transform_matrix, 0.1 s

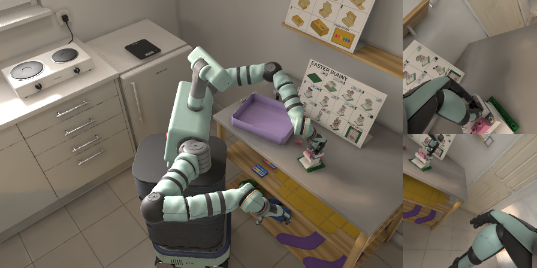R 379 -420 212, 0 0 -100, 99 17 0, 81, tips 13 -10 103, 18 89 104, 3 90 105. L 610 23 113, 0 0 -100, -91 -42 0, 4, tips 13 -27 104, 13 -50 106, 5 -38 53. Base. Camera 245 -1100 1298, -10 71 -70, 99 9 -5
right matrix: -0.172 0.985 -0.002 0.379 0.985 0.172 0.001 -0.420 0.001 -0.002 -1.000 0.212; gripper: 0.081; thumb: 0.013 -0.010 0.103; index: 0.018 0.089 0.104; middle: 0.003 0.090 0.105
left matrix: 0.423 -0.906 0.002 0.610 -0.906 -0.423 0.001 0.023 0.000 -0.002 -1.000 0.113; gripper: 0.004; thumb: 0.013 -0.027 0.104; index: 0.013 -0.050 0.106; middle: 0.005 -0.038 0.053
base: 0.000 0.000 0.000

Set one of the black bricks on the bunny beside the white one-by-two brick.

right matrix: -0.172 0.985 -0.002 0.378 0.985 0.172 0.001 -0.420 0.001 -0.001 -1.000 0.212
left matrix: 0.421 -0.907 0.004 0.609 -0.907 -0.421 0.003 0.023 -0.001 -0.005 -1.000 0.113; gripper: 0.000; thumb: 0.014 -0.040 0.101; index: 0.015 -0.038 0.101; middle: 0.005 -0.037 0.054
